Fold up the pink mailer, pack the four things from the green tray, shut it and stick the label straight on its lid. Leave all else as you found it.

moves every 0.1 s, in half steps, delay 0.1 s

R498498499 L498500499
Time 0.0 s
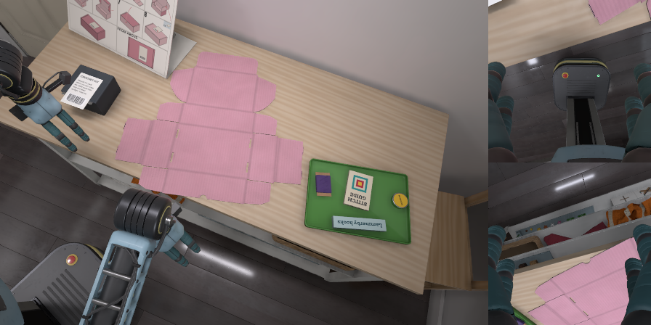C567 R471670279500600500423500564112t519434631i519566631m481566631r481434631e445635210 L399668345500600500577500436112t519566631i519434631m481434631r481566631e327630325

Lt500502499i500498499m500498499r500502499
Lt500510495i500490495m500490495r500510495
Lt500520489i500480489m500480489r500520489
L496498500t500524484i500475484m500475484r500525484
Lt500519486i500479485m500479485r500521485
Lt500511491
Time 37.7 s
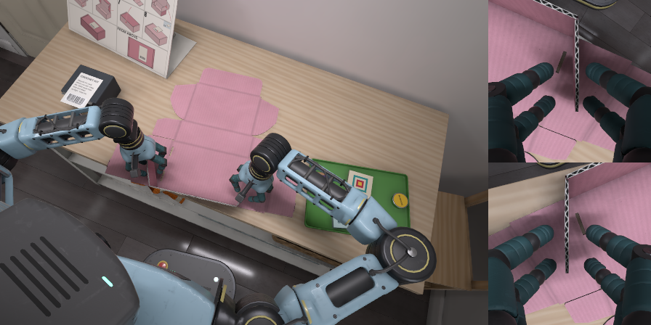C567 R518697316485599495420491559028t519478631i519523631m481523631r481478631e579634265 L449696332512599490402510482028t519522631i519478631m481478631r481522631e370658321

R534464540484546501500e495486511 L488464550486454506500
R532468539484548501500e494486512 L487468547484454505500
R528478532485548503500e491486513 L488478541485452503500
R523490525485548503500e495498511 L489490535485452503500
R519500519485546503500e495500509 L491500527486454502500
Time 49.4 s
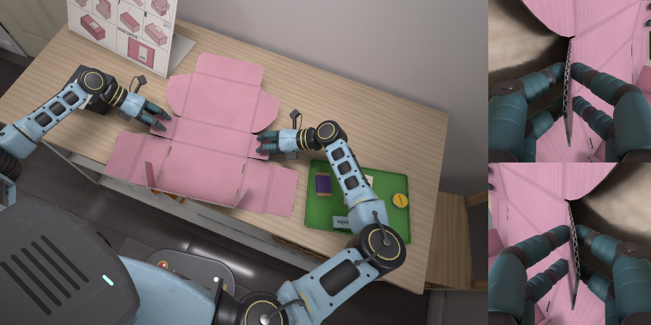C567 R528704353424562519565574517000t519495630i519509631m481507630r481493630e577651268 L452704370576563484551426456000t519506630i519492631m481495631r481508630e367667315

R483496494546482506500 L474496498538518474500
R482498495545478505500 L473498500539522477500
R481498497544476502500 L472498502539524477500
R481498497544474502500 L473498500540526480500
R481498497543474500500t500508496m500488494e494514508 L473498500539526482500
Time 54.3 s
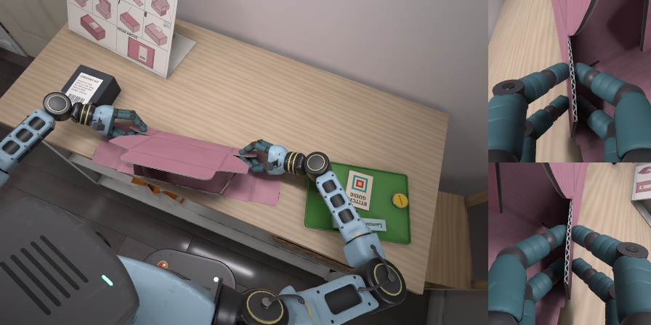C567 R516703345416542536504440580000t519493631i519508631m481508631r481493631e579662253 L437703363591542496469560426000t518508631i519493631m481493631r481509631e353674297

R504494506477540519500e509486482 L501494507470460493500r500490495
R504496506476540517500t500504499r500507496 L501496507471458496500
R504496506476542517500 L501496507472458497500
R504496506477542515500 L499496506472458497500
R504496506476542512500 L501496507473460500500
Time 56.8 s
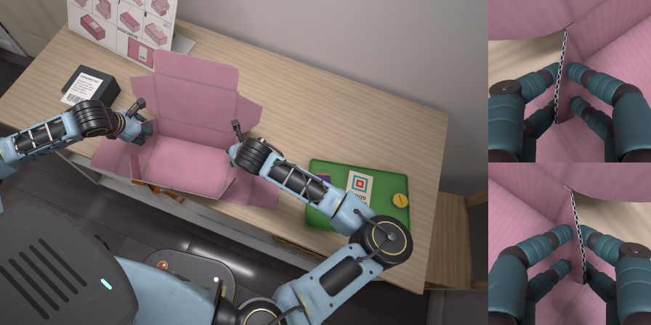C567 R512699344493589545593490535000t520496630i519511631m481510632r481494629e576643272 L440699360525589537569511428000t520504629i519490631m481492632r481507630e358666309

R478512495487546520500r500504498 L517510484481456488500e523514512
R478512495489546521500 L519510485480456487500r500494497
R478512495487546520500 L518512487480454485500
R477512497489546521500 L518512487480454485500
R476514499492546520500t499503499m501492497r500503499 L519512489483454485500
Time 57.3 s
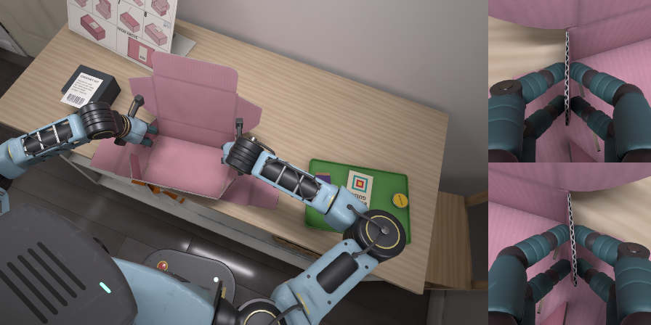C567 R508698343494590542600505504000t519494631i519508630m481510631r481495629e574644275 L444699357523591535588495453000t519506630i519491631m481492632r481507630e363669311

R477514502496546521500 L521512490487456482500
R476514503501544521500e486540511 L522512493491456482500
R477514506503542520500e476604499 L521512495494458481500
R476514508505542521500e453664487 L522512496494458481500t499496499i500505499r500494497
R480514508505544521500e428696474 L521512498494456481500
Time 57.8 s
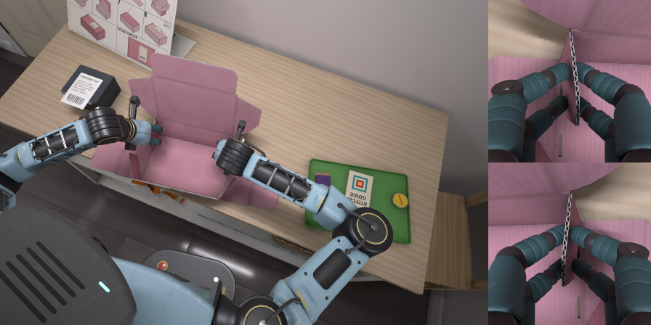C567 R503698343494589545595519475000t519493631i519508630m481508631r481492631e571650278 L448699356524589538597481483000t519508631i519493630m481493632r481508630e366673311

R484514510506548519500e404690469 L523512498496454482500e530534495
R486514511506550514500i501493498m501495498r500507497e386666468 L522512500499454484500e539546489
R486516511507550513500m501495498e376640470 L523512503503454486500i500503500r500493497e564574472
R486516513509550509500i501494499m501495498e371614472 L525512504505454487500e586596454
R486516513509550509500i501495499m501495498e369594471 L525512504505452487500e605604439
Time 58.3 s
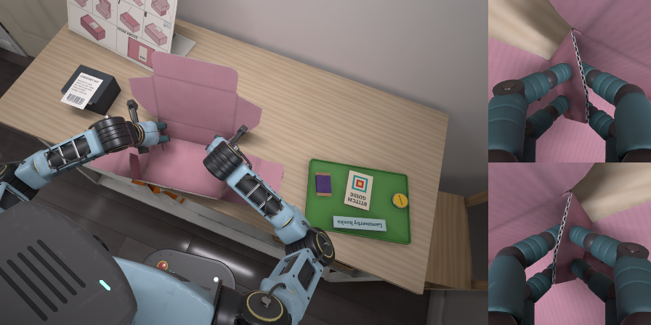C567 R499699346500585552579532448000t519492632i519507630m481508631r481491631e553684273 L452699357522586547594469513000t519510632i519494630m481493631r481510631e372680309

R486514513509550509500e369574471 L523512503505452487500e611594433
R489514508507538508500e398550475 L517512502503462490500e587566444
Ri501497500e439528482 Li500501500
hold
hold
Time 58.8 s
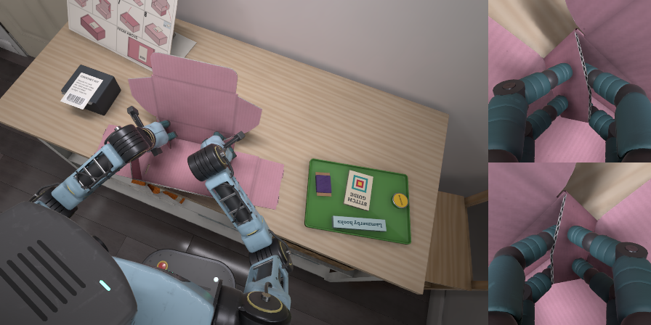C567 R498699348512582556562539431000t519490632i519506629m481510631r481491631e531698269 L455700358513582555586463535000t518511633i519495630m481491632r481510631e390696299

R505510496496488500500e497506489 L499506497496512500500
R509508491490474497500t500508497i500499500e507504486 L491506495494528504500t500491497
R514508487486460497500e521502486 L485504494490540506500
R516508486484454496500 L483504494489546508500
R519508485484452496500 L480504494488548510500
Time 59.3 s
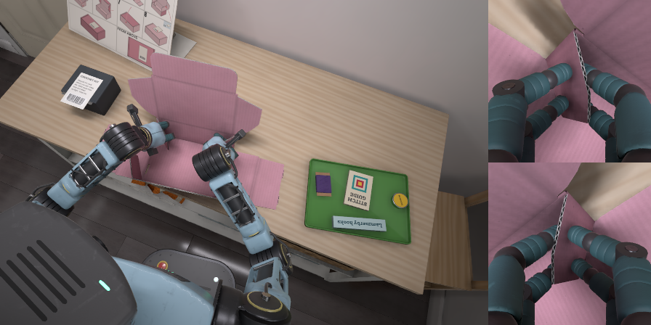C567 R499699347506584554571534439000t519490632i519506629m481509631r481491631e532698268 L453700357518584551591466524000t518510632i519495629m481492631r481510631e388696299

R519508485485452494500 L480506494489548512500
R521508486484452492500 L479506496490548515500
R520510488484452487500 L479506498494548517500
R521510490486454484500 L479506501494548520500
R521510490486454484500 L479506501494546520500
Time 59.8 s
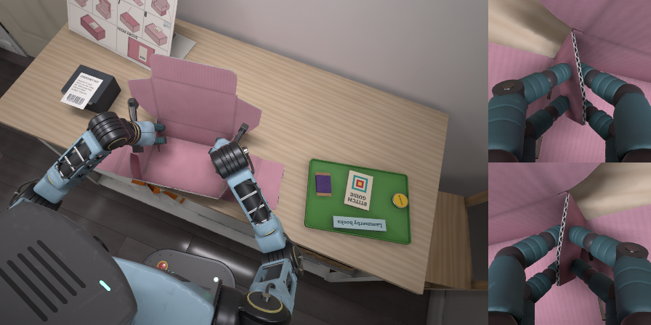C567 R502699344496588547589525462000t519492631i519507630m481508630r481492631e538696267 L449699356524588541597476495000t518509632i519494630m481493631r481509631e382693301

R517510493489466487500 L484506501496536516500
hold
L496508500497510505500
R503510499496496500500
hold
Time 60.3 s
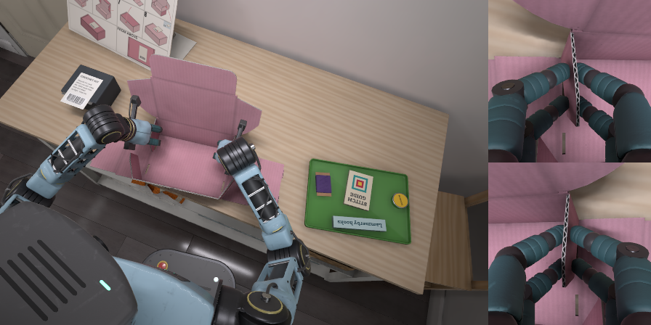C567 R504699343494590543596517478000t519492631i519507630m481508631r481493630e542694268 L447699356524590536596484478000t518508632i519494630m481493631r481509631e378690303

R501510498496498500500
R503510499494494499500t500504499i500498500m500497499r500504499 L500506500496506503500t500496498m500505498r500495498
R508508497492482494500t500501500i500499500m500499500r500501500 L493504501496516507500t500499500i500501500m500501500r500499500
R514506498491470491500t500498500i500502500m500502500r500498500e523484507 L488502501495528513500t500502500i500498500m500498500r500502500
R518504496490462488500t500496500i500504500m500504500r500496500e531478509 L483502503494536515500t500504500i500496500m500496500r500504500
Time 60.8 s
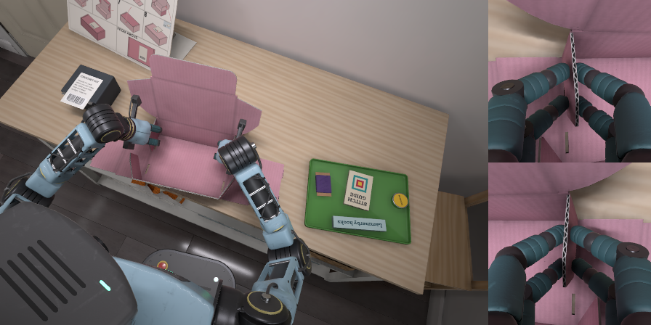C567 R505699343494591541597515483000t519492631i519507630m481509631r481492631e543694269 L446699356523591534595486474000t518509632i519493630m481492632r481509631e378689303

R520502497490460488500t500491500i500509501m500508500r500492500e542468510 L483498503496540516500t500509499i500491500m500491499r500508499
R520496497493458487500t500485499i500517501m500512500r500486500e551462510 L480494503499540515500t500515499i500482501m500486500r500514500
R519484494497458487500t500489500i500512501r500489500e555454510 L481482502504540513500t500511500i500487501r500510501e474470516
R518464491502458487500e559446512 L482464500508542511500t500505500i500492501r500506501e467458521
R518446491505458487500t500499500i500502500e555440515 L482446500511544510500e459444526
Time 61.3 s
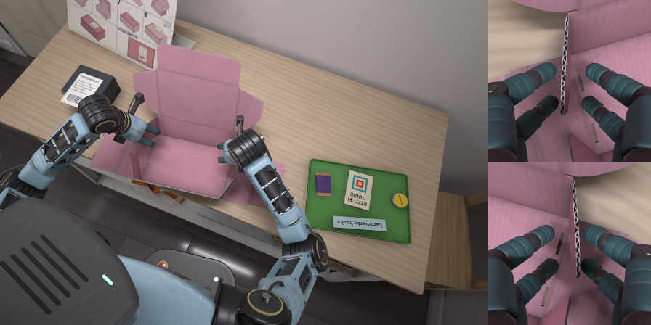C567 R509698342492593536599505510027t519478631i519521631m481520631r481480631e551688271 L443698357522593528586495449028t518523631i519479631m481480632r481521631e375685306

R518436491505458487500e554436517 L482436500512544508500e459436528
R519436489506456488500e553436511 L480436499512544508500e461438523
R520448488506454488500e549442501 L479448496512544508500e464452513
R522464484507452490500e543458486 L476464494511546505500
R523486482505452494500e538476470 L472486493509548505500
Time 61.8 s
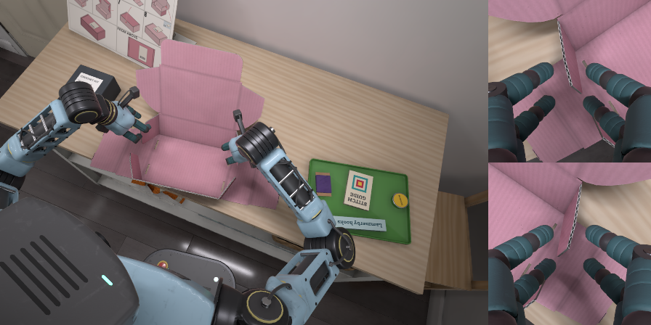C567 R512686341489592537592495540028t519478631i519522631m481522631r481478631e563675273 L439687357525593529566505425028t518522631i519478631m481477632r481522631e367674311

R523502481506452496500 L468502493506550501500
R524512479505450496500 L466512492506550501500
R527516478505450496500 L466516492506550501500
R527516478504450497500 L469516491506550501500
R527518478505450498500 L468516493506550501500
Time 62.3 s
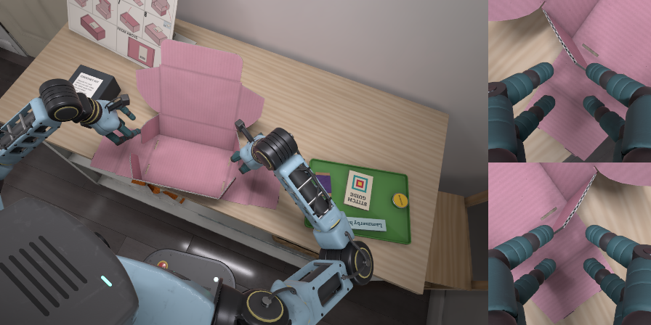C567 R517687337480592535572490568028t519478631i519522631m481522631r481478631e570672265 L433687356533592523536510407028t518522631i519478631m481477632r481522631e358670305

R527516478505450498500 L468516493506550501500
R527516478506450496500 L466516492506550501500
R527516478505450496500 L467516490506550501500
R526516480505450496500 L469516491506550501500
R524516479505450496500 L469516491506550501500
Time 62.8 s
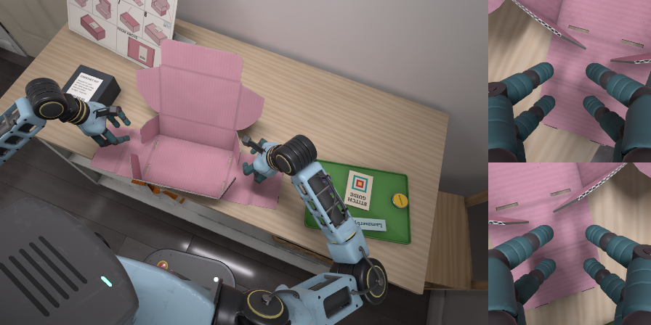C567 R522690333470591529544486589028t519478631i519522631m481522631r481478631e575670256 L426691354539591514502515401028t518522631i519478631m481477632r481522631e351667299

R524516479506450496500 L468516493506550501500
R527516478506450496500 L469516491506550501500
R526516480505450498500 L469516491506550501500
R526516480505450496500 L469516491506550501500
R525516481506452496500 L468516493507548499500
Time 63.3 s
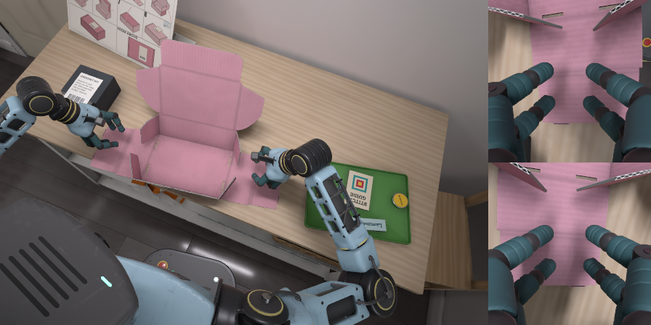C567 R527694329463591521510481598028t519478631i519522631m481522631r481478631e578668251 L420694352542591504468519407028t518522631i519478631m481477632r481522631e347665296

R524516483513452497500e504502479 L471514496511548497500
R523514485517454502500e505504473 L472514497515546492500
R522514487523456503500 L476514499520544488500
R521512490527458505500 L477512502522542484500
R520512492529460506500 L479512502523540482500
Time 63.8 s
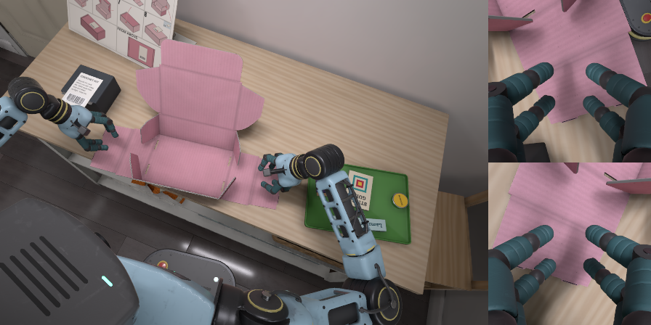C567 R532697326457589518478471593028t519478631i519522631m481522631r481478631e579667246 L414697352546589498441529425028t518522631i519478631m481477632r481522631e345663293

R522512493528460507500 L479512502523540481500
R522512493529460508500 L479512502523540481500
R522512493529458508500 L479512502525540481500
R522512493530458507500 L479512502525540481500
R521512495530460507500 L479512502525540481500
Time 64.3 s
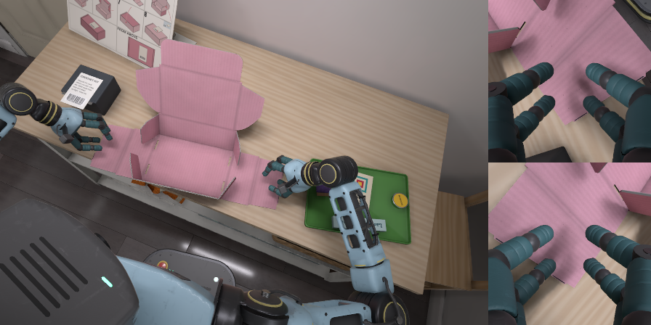C567 R536699325447582521456452576028t519478631i519522631m481522631r481478631e580666239 L410700353557582497428549450028t518522631i519478631m481477632r481522631e342662288

R521512495529460506500 L479512502523542481500
R521512495529460506500 L479512502523542482500
R522514493529460506500 L480512503523542482500
R519512494530460507500 L480512503523540482500
R519512494529458508500 L480512503523540481500
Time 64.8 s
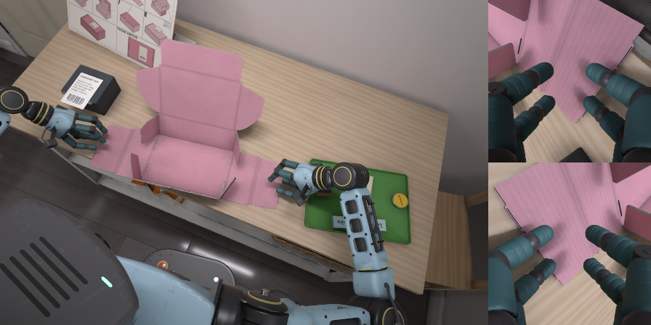C567 R540702324437575521441436549028t519478631i519522631m481522631r481478631e580667236 L406702354566574492426564481028t518522631i519478631m481477632r481522631e343666286

R519512494529458508500 L480512503523540481500
R521512495529460506500 L480514503525540481500
R518510496526464507500 L483512503522536484500
L488506501514524489500
R505502496508488502500 L494502499
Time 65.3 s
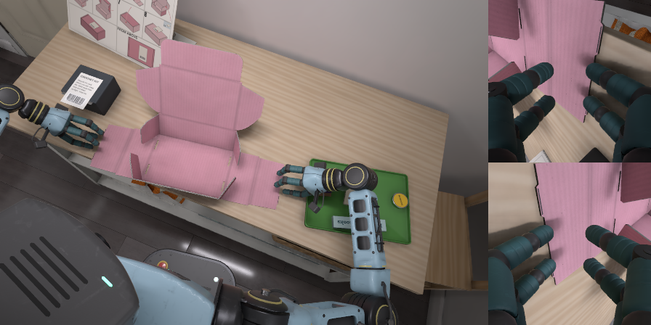C567 R544704323428567516435426518028t519478631i519522631m481522631r481478631e578671238 L403704355572567484434574512028t518522631i519478631m481477632r481522631e346671288

R502500496503496499500
hold
R499500497
hold
hold
R491508500 L507508495
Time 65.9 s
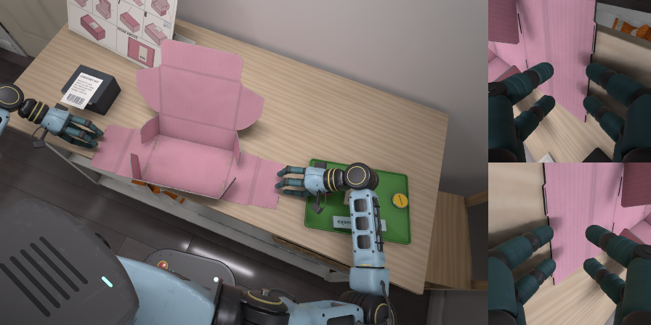C567 R544704323427567515434426514028t519478631i519522631m481522631r481478631e577672238 L402705355573566483435575515028t518522631i519478631m481477632r481522631e347671289

R484516501 L513516493
R481516502 L517518493
R484510501 L516510495
R486504502 L514504494
R487500500 L512498495
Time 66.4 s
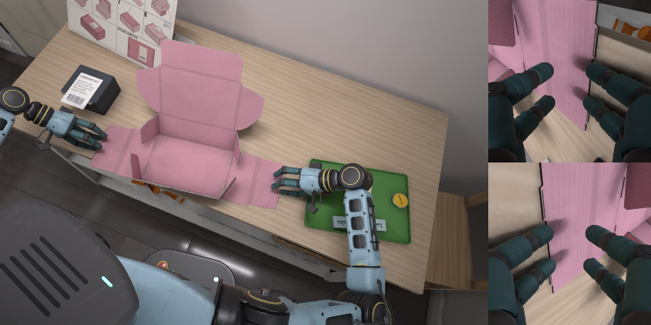C567 R542707323427567515434426514028t519478631i519522631m481522631r481478631e576673239 L405707354573567483435575515028t518522631i519478631m481477632r481522631e348673288

R489494499 L509494496
R491490500 L509490496
R491482500 L509482496
R491474500t500503499i500497499m500497499r500504499 L509476496r500497499
R487466500 L512466495t500496499
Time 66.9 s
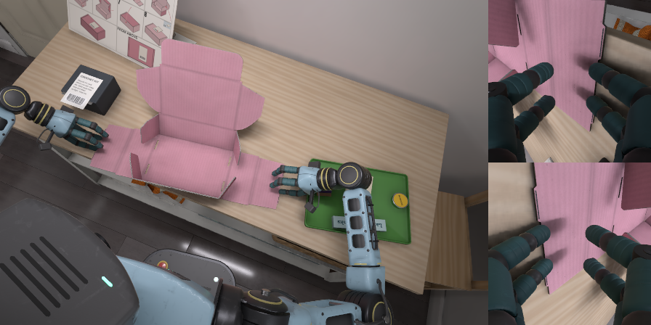C567 R541705324428568515434426515031t519475631i519522631m481522631r481475631e576673239 L406705354572567484434574515031t518525632i519478631m481477632r481525632e347672288

R484460501 L514460494r500495499
R476456503 L524454492t500496499i500502500m500503499r500496499
R468454506 L532454490i500504499m500504499r500494499
R458456508 L542454488r500495499
R450460510 L549460487
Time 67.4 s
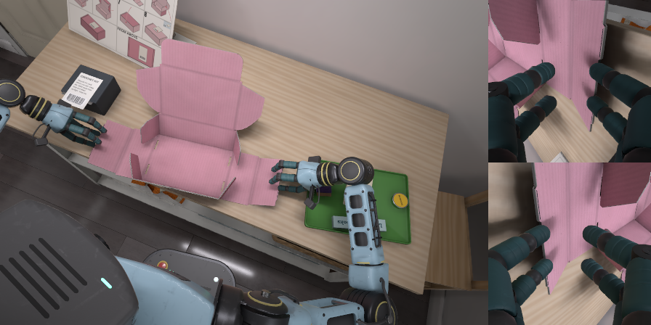C567 R538696324429568515433427515028t519475631i519519630m481519630r481475630e577671240 L408697353572568484434573515029t518525631i519480631m481480631r481525631e347670289

R443468511 L556468486
R440476512 L559476485
R437484513 L562484485
R437490513 L562490485t500502501i500499500r500501501
R437496513t500497502r500498502 L562498485m500499500
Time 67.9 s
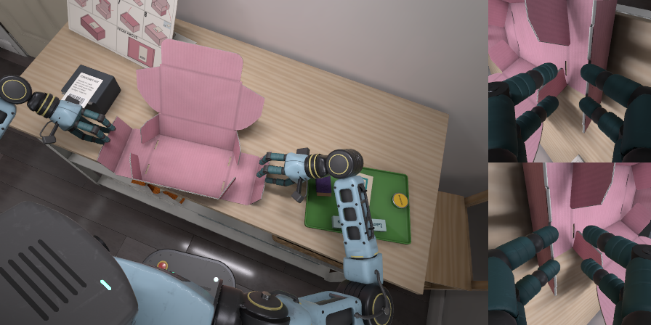C567 R528690326428568515434427514020t519483629i519519630m481519630r481483629e577672244 L418690351572567484434574515019t518517629i519481630m481481631r481517629e348670292

R443502511i500500501r500497502 L559502485
R458504508m500501501r500496502 L542504488t500505502r500504502
R476504503i500501501 L524504492i500499501m500499500
Rt500495501
R499502497 L499502497
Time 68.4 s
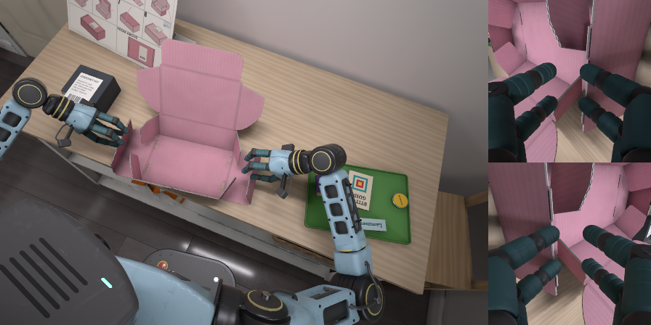C567 R519689328428567515434426514020t519483630i519520631m481520631r481483629e574675248 L427689349573567484435574515020t518517630i519480631m481480631r481517630e351673294

R519498494 L480498503
R541496490 L458496508
R565500484 L435502514
R580508480 L420510515
R577512481i500501500 L422512516
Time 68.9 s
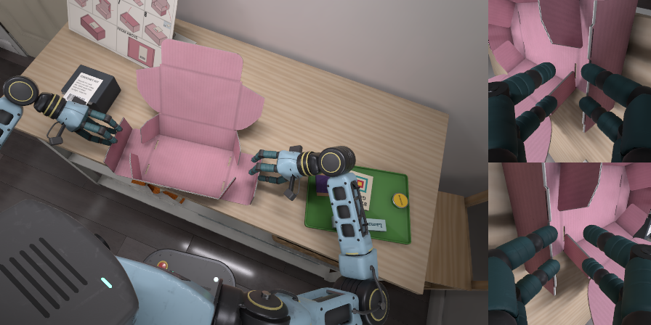C567 R526689327427567515435426514022t519482630i519520631m481520631r481482630e576673246 L421689350573566483435575515022t518518630i519480631m481480631r481518630e349672293

R567514483 L433514513
R562528485500500496500t500498501i500502500m500502500r500497501 L440528512502500505500t500502501i500498500m500498501r500503501
R555544485499500493500 L444544509503500508500t500501500m500498500e489488490
R540542487 L459542506r500502500
R522526491498500495500r500499500 L476526503
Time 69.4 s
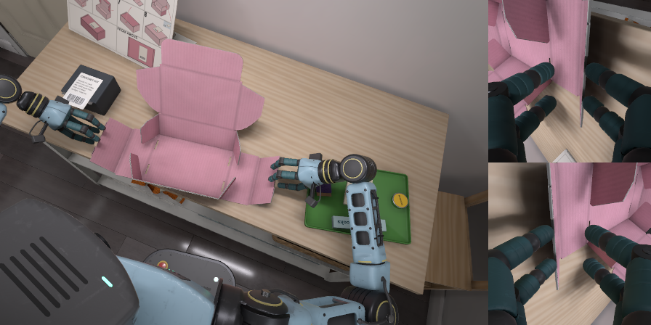C567 R539694324429568515433427514028t519478631i519522631m481522631r481478631e578670240 L407695353572568484434573515027t518522631i519478631m481478631r481521631e346669290

R509510496 L491510500501500503500
L496502498
hold
hold
R486508502499500497500 L512508495500500504500
R475518505500500496500 L525516490501500507500
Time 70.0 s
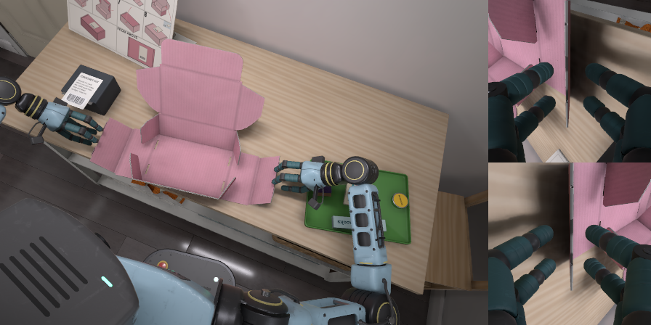C567 R541697323430570515432428515028t519478631i519522631m481522631r481478631e578670240 L405697354571569484433572516028t518522631i519478631m481478631r481522631e346669289

R463530506 L537528490
R461536507500500496500 L541534490502500505500
R459534506498500490500 L541534490503500508500
R458528508497500480500 L539530489505500516500
R459522506493500470500 L538522488508500529500
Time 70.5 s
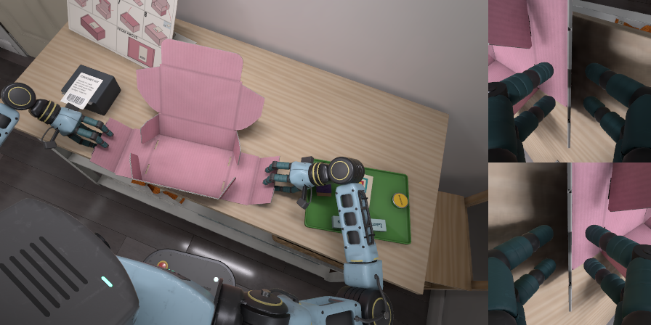C567 R535702325432572514430431515028t519478631i519522631m481522631r481478631e576673241 L412702352567572484430569516028t518522631i519478631m481478631r481522631e347671290

R463516506491500461500 L535516489509500539500
R469510504490500454500 L531510491510500546500
R475504505492500455500 L526506493511500544500
R483502503494500468500 L518502496508500533500
hold
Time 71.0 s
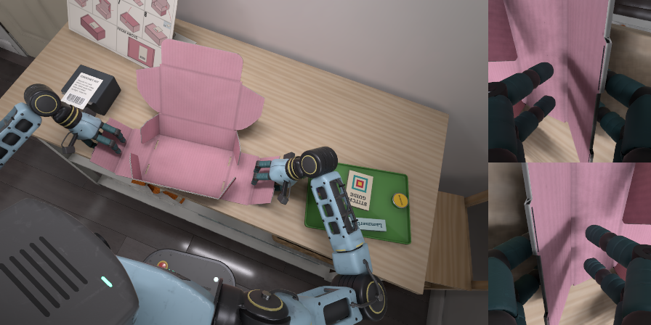C567 R528706326453588509414452519028t519478631i519522631m481522631r481478631e575674249 L418706351547588489415548520028t518522631i519478631m481478631r481522631e350671294

R496500498499500493500
hold
hold
hold
Rt500505500i500495500m500495500r500505500 Lt500495500i500506500m500504500r500495500
hold
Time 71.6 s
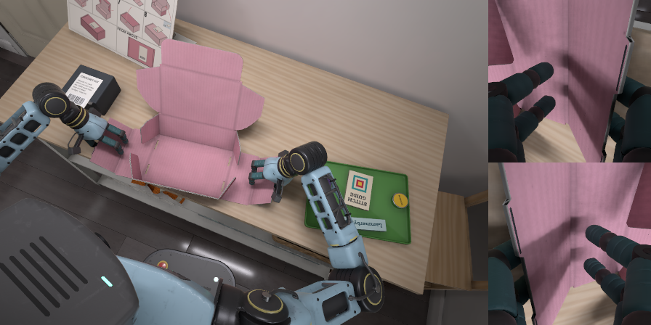C567 R527707326460591508411460519028t519478631i519522631m481522631r481478631e574674252 L419707351540591491411541520028t518522631i519478631m481478631r481522631e351671296

Rt500505500m500495500 Lm500504500
Rt500505500i500495500m500495500r500505500 Lt500495500i500506500m500504500r500495500
Rt500501500i500495500m500495500r500505500 Lt500501500i500505500m500504500r500495500
Rm500495500r500505500 Lt500501500i500506500m500504500r500495500
Ri500495500m500495500r500501500 Li500506500m500504500r500499500
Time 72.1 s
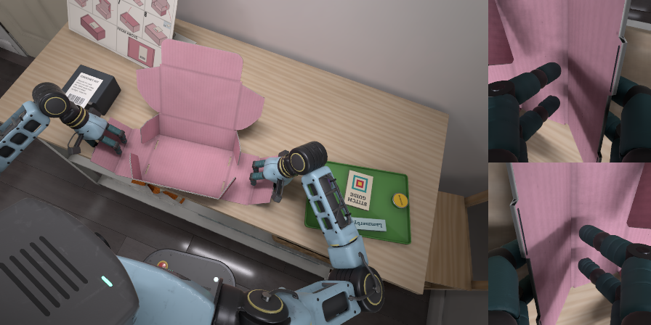C567 R527707326460591508411459519016t519484631i519516631m481516631r481484631e574674252 L419707351540591491411541520014t518516631i519485631m481483631r481516631e351671296

R498498499t500499500i500495500m500495500r500499500 Li500506500m500504500r500501500
Rm500495500 Li500506500m500504500
Ri500495500m500495500 Li500506500m500504500
Ri500495500m500495500 Lm500504500
Ri500495500m500495500 Lm500504500
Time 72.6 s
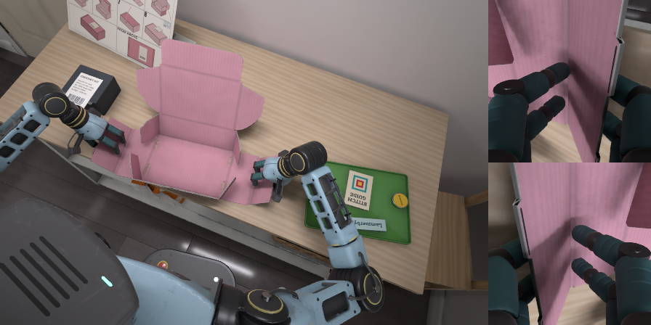C567 R527706327460591508411459519011t519483631i519509631m481509631r481483631e574674252 L419707350540591491411541520008t518518631i519493631m481489631r481516631e351671296

Rt500503499i500497499m500496499r500505499 Lm500502500
Rt500510497i500490495m500489495r500514495 Lt500494498i500508496m500507497r500490497
Rt500515494i500483489m500483489r500522490 Lt500488496i500516491m500514493r500482493
Rt500514494i500482489m500482488r500522489 Lt500485494i500521487m500520489r500476489
Rt500511495r500520490 Li500520487m500515491
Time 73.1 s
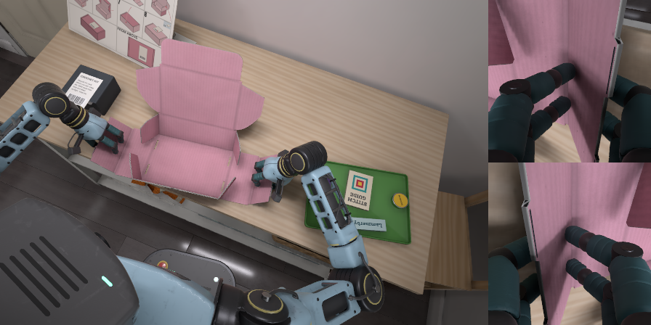C567 R527706327460591508411459519000t519488630i519503629m481502630r481488630e574674252 L419707351540591491411541520000t518514630i519498630m481496629r481513631e351671296

Rm500483490 Li500521487m500512493
R496488498499500493500 L502488496504500506500
R491468500496500482500 L509468496506500519500i500520488
R481450502493500470500 L519450494507500530500
R473440504492500462500e481478580 L527440491508502538500
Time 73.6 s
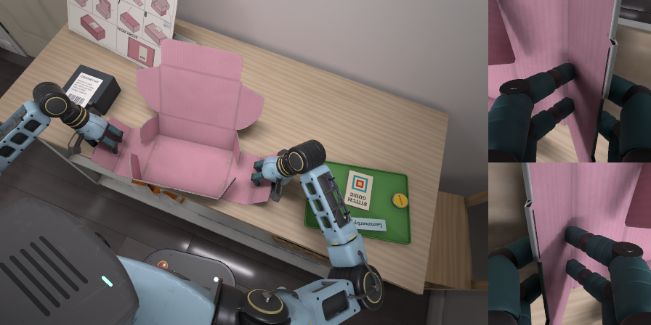C567 R526705327463593507409462520000t519488629i519502629m481502629r481488630e574673254 L419705350537593491410538520000t518513629i519499630m481499628r481512630e351671297

R465440507491500460500e478468592 L534440491509502540500e549482570
R460442509491500460500e473458596 L541442490510502541500e554472575
R452446509491500460500e467452600 L547446488509500539500e560464576
R447450511492500462500e459448598 L552450486509500536500t500491496i500521486e568462573
R443456511492500467500e455446592 L557456484508500533500e568458569
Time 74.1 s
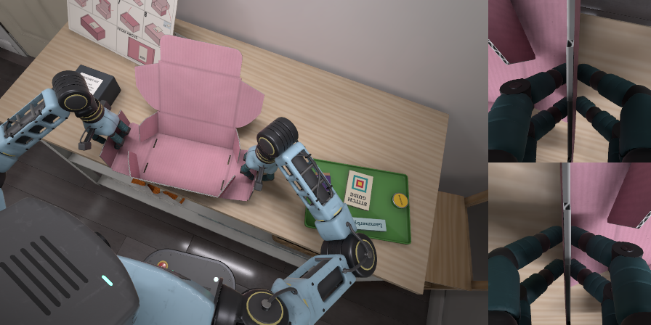C567 R521694328490599501403489521000t519489629i519502629m481502629r481489630e570667271 L425694349510599497403511522000t518512629i519498630m481498628r481512630e361667311

R440462512494500472500e454444580 L560462484506502528500e564448564
R438470511497500480500e458446568 L562470485506502519500e558446552
R436476510e463450555 L563476483e551452542
R435482512e466456545 L563482483e546460533
R435488512m500482488r500518491e464460540 L565490482e546466528
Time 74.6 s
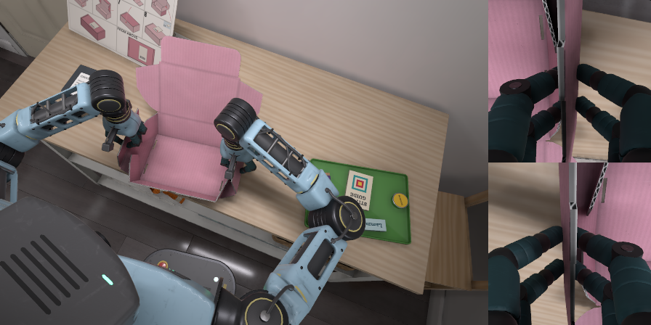C567 R509687331509600497403509521000t519489629i519503629m481503630r481489629e561656287 L437687347492600502403492522000t518512629i519498630m481498628r481512630e373657323

R445494510e470468532 L555494485t500492497m500514492r500481491e541472521
R463498506 L537498490
hold
hold
R512500495e514492491 L487500500e486490497
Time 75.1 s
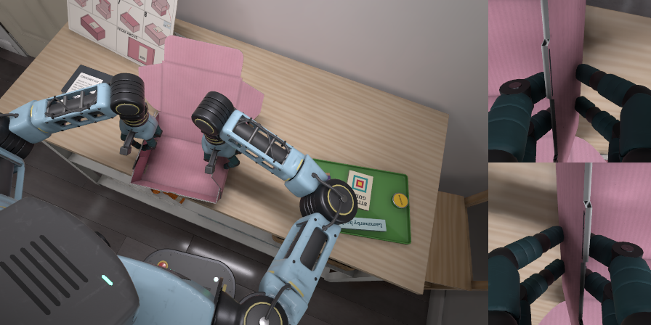C567 R500685333509600497403509522000t519489629i519503629m481503630r481489629e556650292 L446685344491600502403491522000t518512629i519498630m481497629r481512630e380652327

R539500489e537476476 L461500507e461476489
R562504485500500504500e560464457 L438506511497500496500m500515490e430462478
R574510482503500508500e572464443 L425512515497500492500e421470466
R574518482504500518500e575484428 L426520514496500482500e412490453
R570524482507500530500e577504411 L430526514493502470500i500523485m500514491e406504438
